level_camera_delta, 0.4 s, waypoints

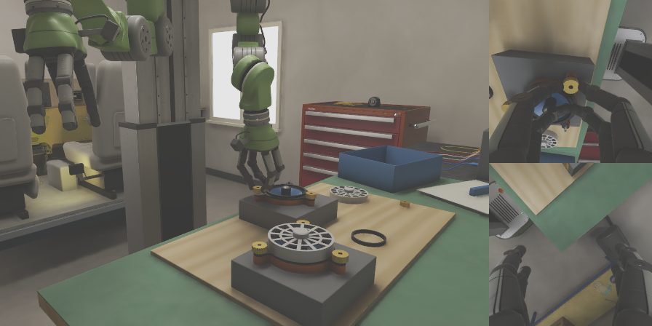R -257 67 536, 13 99 -9, 17 -11 -98, 126, tips 18 -74 147, 18 74 147, -18 74 147, -18 -74 147. L 45 250 837, 11 99 13, -77 0 63, 18, tips 18 17 146, 18 -17 146, -18 -6 143, -18 7 143. Base. Camera 351, 0 23 97, 100 -1 0

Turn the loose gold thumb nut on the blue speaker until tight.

R500500500 L506500486500609500485t500487495i500515494m500504499r500496499
